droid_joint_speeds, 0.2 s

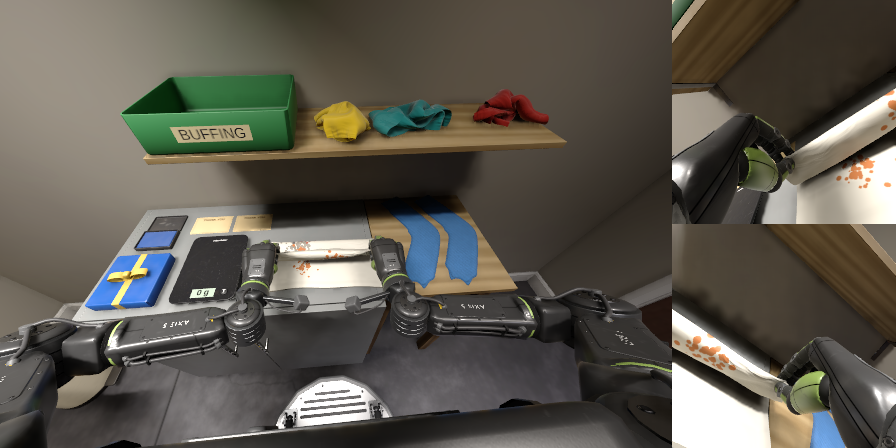R joints 40 48 -87 129 -32 -80 93, 445 -135 868, 61 2 -79, 79 1 61, 0, tips 16 46 122, 17 61 126, 4 56 125, -12 51 121, -28 53 109. L joints 44 46 -90 125 -32 -81 95, 459 135 863, 62 0 -78, -78 0 -62, 0, tips 18 -44 121, 23 -58 126, 4 -55 124, -12 -51 122, -28 -53 109. Torso joints 414. Base. Camera 100 -6 1381, 67 -5 -74, -8 -100 0

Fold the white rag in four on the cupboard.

[-0.19, -0.01, -0.10, -0.06, -0.30, -0.02, 0.12, 0.99, 0.000, 0.000, 0.000, 0.000, 0.000, 0.000, 0.000, 0.000, 0.000, 0.000, 0.000, 0.000, 0.000, 0.000, 0.000, -0.20, -0.01, -0.10, -0.06, -0.34, -0.03, 0.14, 1.00, 0.000, 0.000, 0.000, 0.000, 0.000, 0.000, 0.000, 0.000, 0.000, 0.000, 0.000, 0.000, 0.000, 0.000, 0.000, 0.000, 0.000, 0.000, 0.00]
